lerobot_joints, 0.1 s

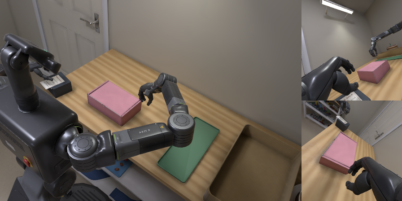R joints 94 39 -99 85 117 -54 -42, 512 -111 1000, 0 -2 -100, 20 98 -2, 23, tips 15 28 124, 23 65 125, 6 65 125, -10 40 66, -21 39 60. L joints -36 55 34 99 151 -62 -76, 331 391 1005, 36 -72 -60, -57 34 -75, 33, tips 15 -23 124, 24 -71 125, 6 -71 125, -10 -40 66, -21 -39 59. Torso joints 340. Base. Camera -251 -589 1893, 62 36 -70, 58 -81 9
{"right_j1.pos": 94.1, "right_j2.pos": 39.0, "right_j3.pos": -99.4, "right_j4.pos": 84.6, "right_j5.pos": 116.9, "right_j6.pos": -54.1, "right_j7.pos": -42.4, "right_grip.pos": 24, "right_thumb_x.pos": 15.2, "right_thumb_y.pos": 27.6, "right_thumb_z.pos": 124.1, "right_index_x.pos": 23.5, "right_index_y.pos": 65.4, "right_index_z.pos": 125.1, "right_middle_x.pos": 6.3, "right_middle_y.pos": 65.4, "right_middle_z.pos": 124.8, "right_ring_x.pos": -10.5, "right_ring_y.pos": 40.2, "right_ring_z.pos": 66.3, "right_little_x.pos": -21.1, "right_little_y.pos": 39.1, "right_little_z.pos": 60.0, "left_j1.pos": -35.6, "left_j2.pos": 55.0, "left_j3.pos": 34.0, "left_j4.pos": 98.6, "left_j5.pos": 151.1, "left_j6.pos": -62.4, "left_j7.pos": -75.7, "left_grip.pos": 34, "left_thumb_x.pos": 15.1, "left_thumb_y.pos": -23.0, "left_thumb_z.pos": 124.5, "left_index_x.pos": 23.5, "left_index_y.pos": -70.6, "left_index_z.pos": 125.4, "left_middle_x.pos": 6.1, "left_middle_y.pos": -70.7, "left_middle_z.pos": 125.4, "left_ring_x.pos": -10.3, "left_ring_y.pos": -40.0, "left_ring_z.pos": 66.1, "left_little_x.pos": -21.1, "left_little_y.pos": -38.8, "left_little_z.pos": 59.3, "t1.pos": 339.5, "forward.pos": 0.0, "left.pos": 0.0, "turn_left.pos": 0.0}

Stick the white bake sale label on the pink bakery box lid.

{"right_j1.pos": 94.1, "right_j2.pos": 39.0, "right_j3.pos": -99.4, "right_j4.pos": 84.5, "right_j5.pos": 116.9, "right_j6.pos": -54.2, "right_j7.pos": -42.5, "right_grip.pos": 24, "right_thumb_x.pos": 15.3, "right_thumb_y.pos": 27.8, "right_thumb_z.pos": 124.6, "right_index_x.pos": 23.5, "right_index_y.pos": 65.5, "right_index_z.pos": 125.0, "right_middle_x.pos": 6.2, "right_middle_y.pos": 65.6, "right_middle_z.pos": 124.9, "right_ring_x.pos": -10.5, "right_ring_y.pos": 40.3, "right_ring_z.pos": 66.2, "right_little_x.pos": -21.4, "right_little_y.pos": 39.1, "right_little_z.pos": 60.2, "left_j1.pos": -33.0, "left_j2.pos": 38.9, "left_j3.pos": 43.9, "left_j4.pos": 93.6, "left_j5.pos": 146.9, "left_j6.pos": -77.0, "left_j7.pos": -72.8, "left_grip.pos": 34, "left_thumb_x.pos": 15.3, "left_thumb_y.pos": -22.8, "left_thumb_z.pos": 124.5, "left_index_x.pos": 23.7, "left_index_y.pos": -70.3, "left_index_z.pos": 125.6, "left_middle_x.pos": 6.0, "left_middle_y.pos": -70.7, "left_middle_z.pos": 125.6, "left_ring_x.pos": -10.3, "left_ring_y.pos": -40.0, "left_ring_z.pos": 66.5, "left_little_x.pos": -21.5, "left_little_y.pos": -38.6, "left_little_z.pos": 59.2, "t1.pos": 339.3, "forward.pos": -0.2, "left.pos": 0.0, "turn_left.pos": 0.0}
